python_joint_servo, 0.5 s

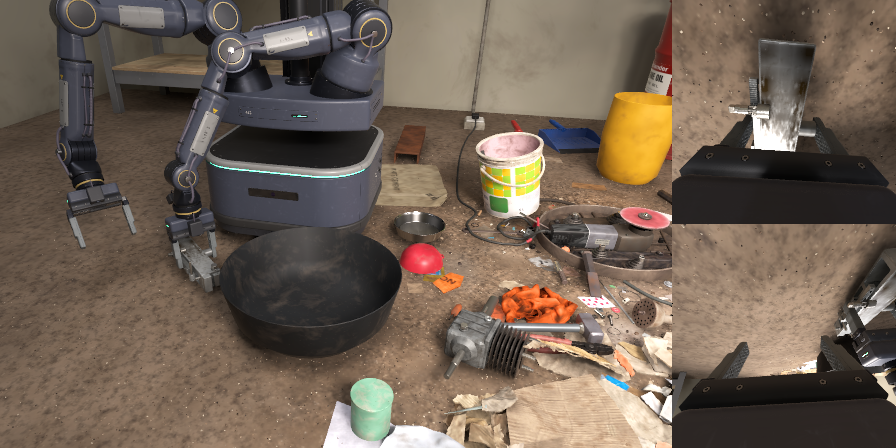R joints 35 73 -13 83 -105 -38 21, 481 -329 131, 41 49 -77, -77 64 0, 104. L joints -59 118 -31 52 29 33 91, 373 -169 32, 6 8 -100, -76 64 0, 81. Torso joints 25. Camera 1341 425 695, -86 -20 -46, -23 97 1
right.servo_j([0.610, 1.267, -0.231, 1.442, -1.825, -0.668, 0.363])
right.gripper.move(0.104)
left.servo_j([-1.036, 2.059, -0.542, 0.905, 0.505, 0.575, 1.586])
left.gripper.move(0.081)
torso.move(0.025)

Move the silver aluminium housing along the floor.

right.servo_j([0.611, 1.268, -0.231, 1.440, -1.825, -0.668, 0.363])
left.servo_j([-1.002, 2.059, -0.512, 0.886, 0.451, 0.574, 1.600])
left.gripper.move(0.102)
